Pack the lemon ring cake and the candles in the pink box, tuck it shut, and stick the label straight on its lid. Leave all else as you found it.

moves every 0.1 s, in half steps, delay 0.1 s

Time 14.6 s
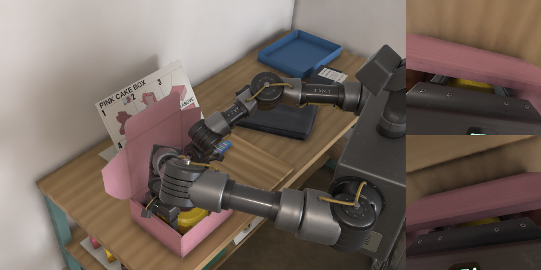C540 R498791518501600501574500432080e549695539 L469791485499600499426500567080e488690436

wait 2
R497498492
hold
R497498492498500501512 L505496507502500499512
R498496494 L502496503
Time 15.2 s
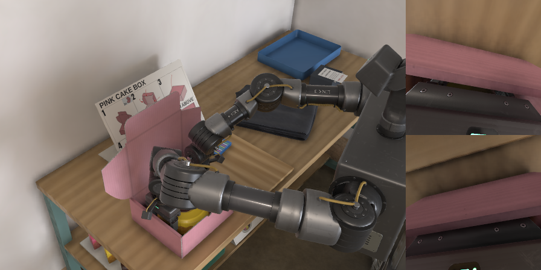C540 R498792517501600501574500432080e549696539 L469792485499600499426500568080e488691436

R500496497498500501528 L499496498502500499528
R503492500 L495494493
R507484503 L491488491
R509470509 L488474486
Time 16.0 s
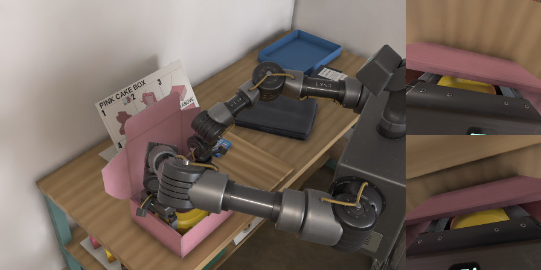C540 R500782519500600500574500432108e550690545 L466783482500600500426500568108e488686432

R509402506497500500492e516426523 L499404498500504500496e510432486
R531412527489498505500 L498402497501514502500e511430485
R556432556480496514487 L495408496502528503488
R577462588472496520500 L490428493503546505500
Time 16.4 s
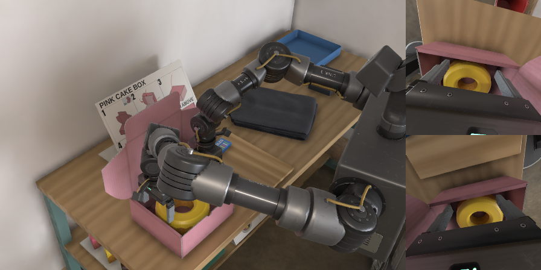C540 R503764522497600496574499433093e554676551 L465765481499600501430499572098e489674429

R582488609467494523493 L487448492505564507492
R575508621467494523500e638534689 L484458487504576509500
R563516624468494525491e648546660 L481458484505582511492
R550520629470496524500e650552632 L482456481505586514500e506472459
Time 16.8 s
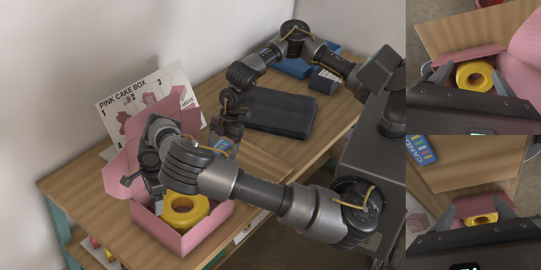C540 R518762543482595476577498436078e576677589 L463754480495600505468494595082e491664424

R540524633470496524500e640556602 L482456481503586515492e504482453
R527528638472496522500 L483454483502584516500
R517532638473496521500 L482456485502584516487
R508532632477496519500 L482456486500582517500e507482461
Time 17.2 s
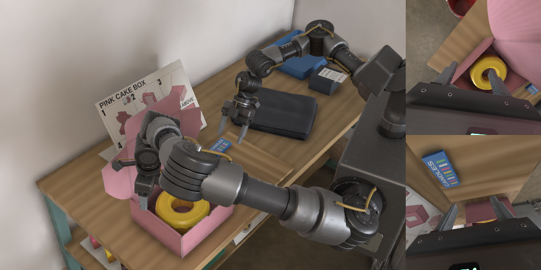C540 R525767570469585457579499439075e603687611 L459745476490599511526492596066e492659415

R503530618480496517500 L481456484498584518493
R500522586486498512500 L480456482498582521500
R499514554491500509500 L480454482496584522492e509484461
R498504526 L483456483496582522500
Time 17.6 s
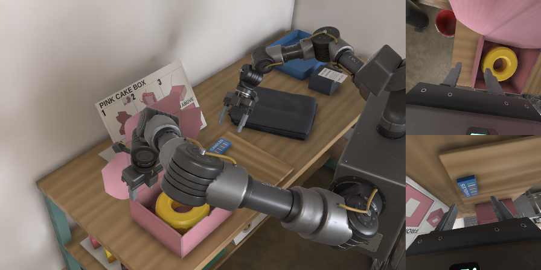C540 R526772591462575446581499441075e612695615 L455737473485597518575500566046e494655408

L483456483495582523500
L482456481494582526500e512486465
L481454484492582527500e511488463
L481454484491580529500
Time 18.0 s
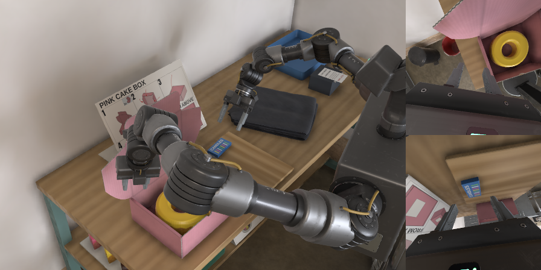C540 R526772593461574446581500441075e613696615 L452728470480595524597516516044e496652401

L481454484490578531500e511488470
L484458484489576530500e511494468
L485460486490570527500
L486466488492558523500
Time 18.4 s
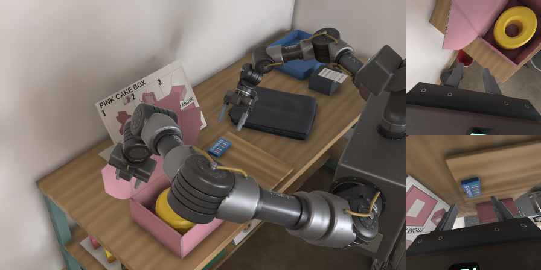C540 R526772593461574446581500441075e613696615 L449719467475592529587534464044e498650394

L489474491494546519500
L494484495495530513500
L496488498497518510500
L499494498498508504500
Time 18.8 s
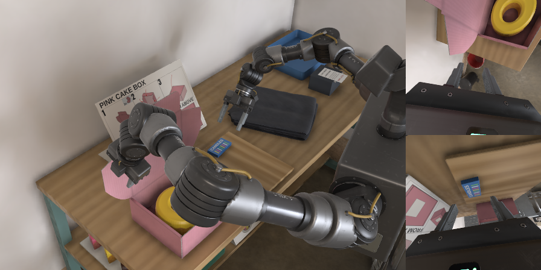C540 R526772593461574446581500441075e613696615 L447714465473591533569542440044e500648391

hold
hold
R499502498
R497516495
R494534492
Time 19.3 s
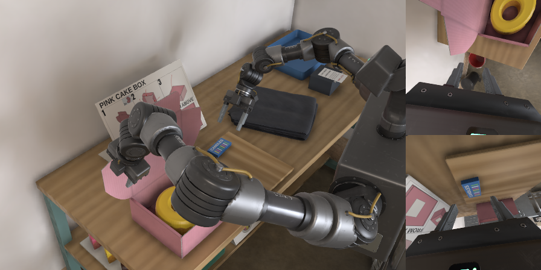C540 R526772593461574446580500441075e613696615 L446714465473591533567542438044e500648391

R491556487
R488570484
R486564483
R490548485
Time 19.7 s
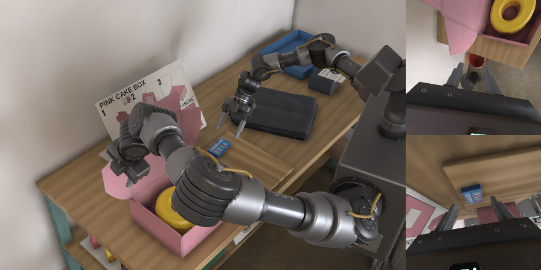C540 R524782590461574446581499441075e609702613 L447714465473591533567542439044e500648391

R493530490
R497522492
R498510497
hold
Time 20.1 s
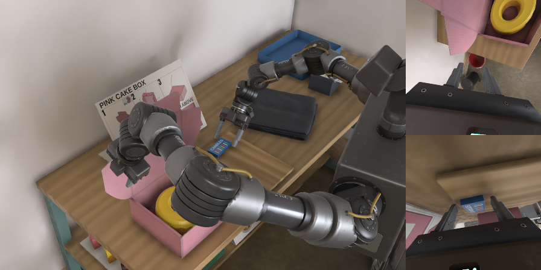C540 R522790588461574446581499441075e606707612 L446714465473591533567542439044e500648391

R500500500
R500500500500500500496
hold
hold
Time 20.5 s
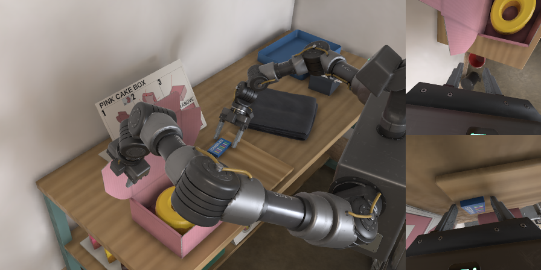C540 R522790588461574446581500441071e606708612 L446714465473591533567542439044e500648391

R500500500500500500496
hold
R500500500500500500496
hold
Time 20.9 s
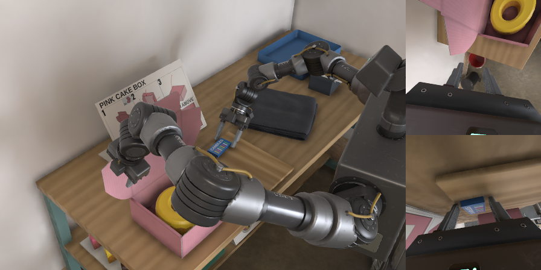C540 R522790588461574446581500441063e606708612 L446714465473591533567542439044e500648391

R500500500500500500496
hold
R500500500500500500496
hold
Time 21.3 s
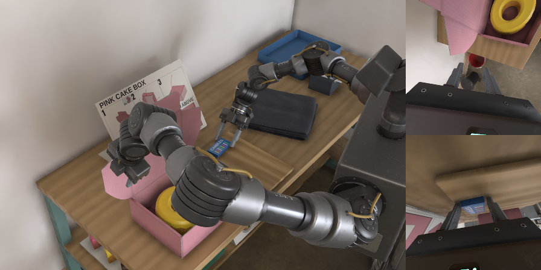C540 R522790588461574446581500441055e606708612 L446714465473591533567542439044e500648391

R500500500500500500496
hold
R500500500500500500496
hold
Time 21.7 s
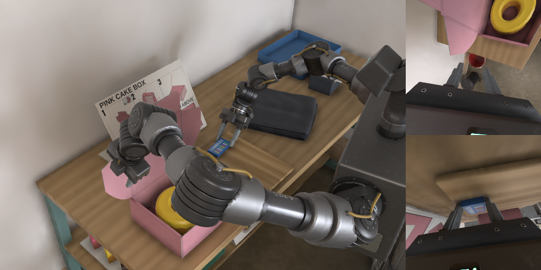C540 R522790588461574446581500441049e606708612 L446714465473591533567542439044e500648391

R502500499500500500496
hold
R500500500500500500496
R500498500e496492501
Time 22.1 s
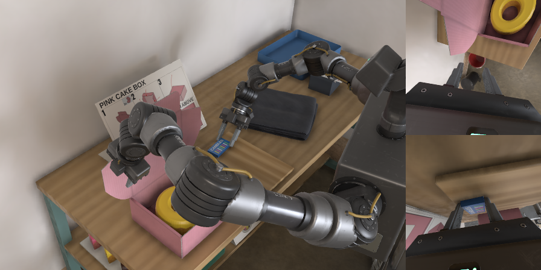C540 R522790588460574446581500441049e606708612 L446714465473591533567542439044e500648391

R500488500
R500472500500500500505
R503450498
R509434491
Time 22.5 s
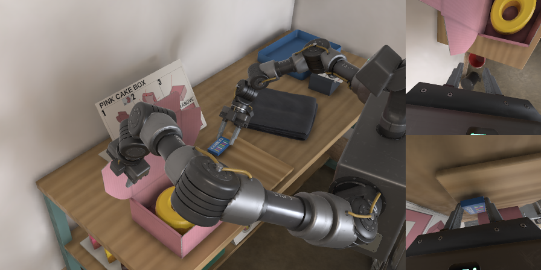C540 R522787588460574446580500441048e607706612 L446714465473591533567542439044e500648391

R519424479
R529420468
R538420456
R543422453e550456516
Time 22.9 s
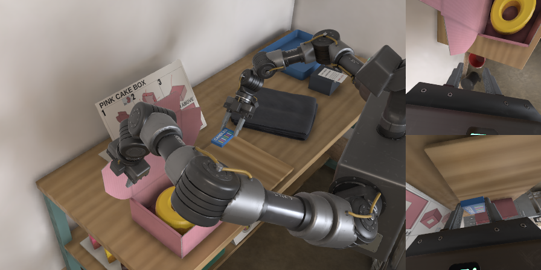C540 R526772583460574446580500440048e613698615 L446714465473591533567542439044e500648391

R544426452
R542432456
R532448465
R521466478
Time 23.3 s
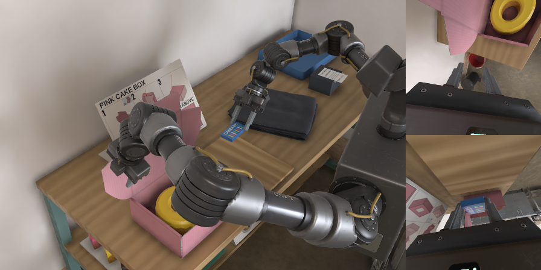C540 R535758574460574446580500440048e623690618 L447714465473591533567542439044e500648391

R509484489
R502494496
hold
hold
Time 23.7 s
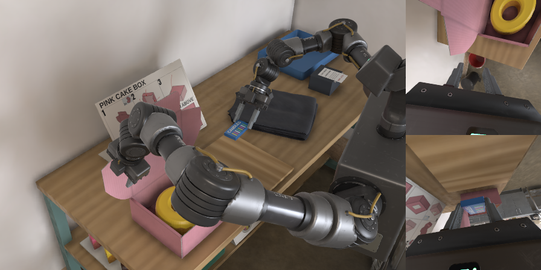C540 R536755572460574446581500441048e626689618 L446714465473591533567542439044e500648391

hold
R497498492504498502500
R492496481511492505500
R481492462519484509500
R469490446528474515500
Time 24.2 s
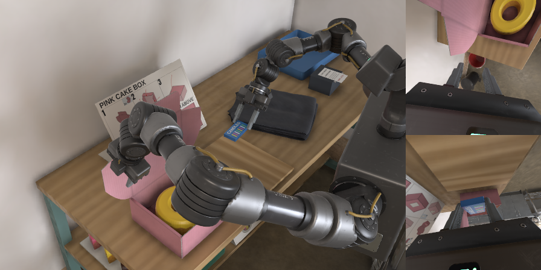C540 R535754570461576448582504443048e624688618 L447714465473591533567542439044e500648391

R457486422539464521500
R447480408549456524500e396446456
R441476395556452527500e377434437
R437474390560450529500e373428421
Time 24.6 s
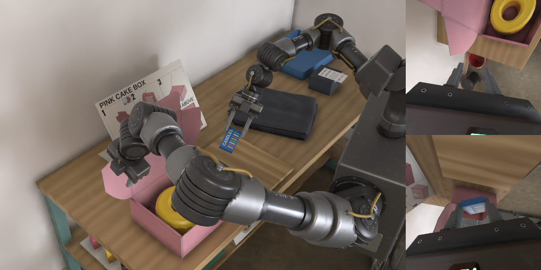C540 R526751555461583460591528470048e610682613 L447714465473591532567542439044e500648391

R435474384561446531500e370432403
R432472386561446531500e376434387
R429476396558446530500e388440376
R421480406558448530500
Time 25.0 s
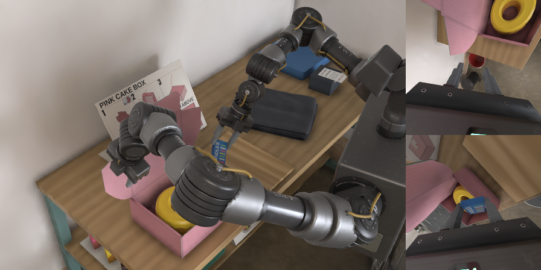C540 R513746532455587481585549520048e584668594 L446714465473591533567542439044e500647391

R411488423559448532500
R401492436561446530500
R393498446561446530500
R390498448559448532500e449500394
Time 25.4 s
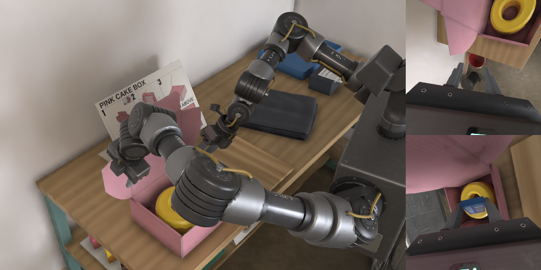C540 R495744517442581496559545567048e567661570 L446714465473591533567542439044e500647391

R391498447559446532500e457506398
R394494447556448531500e465512405
R403496453552452529500e469530429
R414504458546458526500e471556459
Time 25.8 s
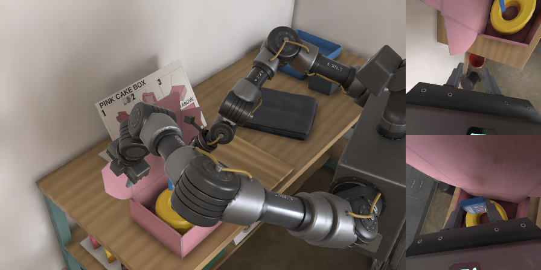C540 R474744507427568503521520596048e557662549 L446714465473591533567542439044e500647391

R434536473533470519500e473588492
R452570485520482511500e476606505
R469592498509492506500e484610512
R481594501e489600508
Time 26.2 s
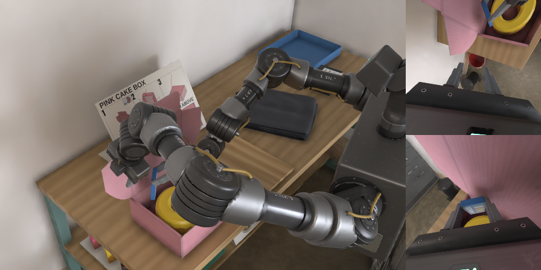C540 R462752501420560501502500600048e552677543 L446714465473591533567542439044e500647391

R489588505e494594512
R495578506e499578508
R497562507e501558504
R500550503
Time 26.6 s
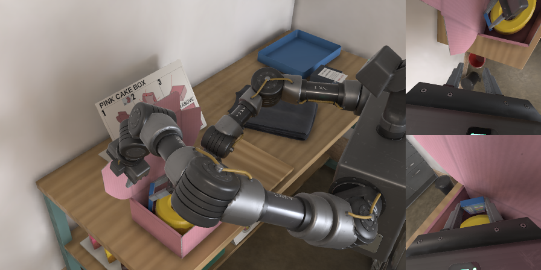C540 R459768501419559501501499600048e550695544 L446714465473591533567542439044e500648391

R498534501
R500524500500500500510e501524502
R501510502500500500507e503518510
Re502510506
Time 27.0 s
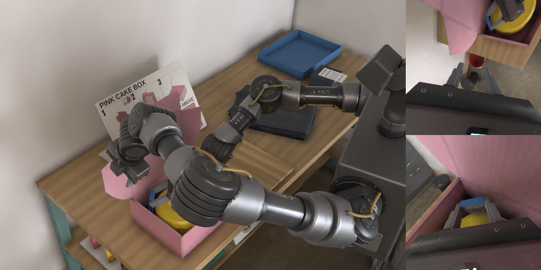C540 R459775501419558501501500600048e550701544 L446714465473591533567542439044e500647391

hold
hold
hold
hold
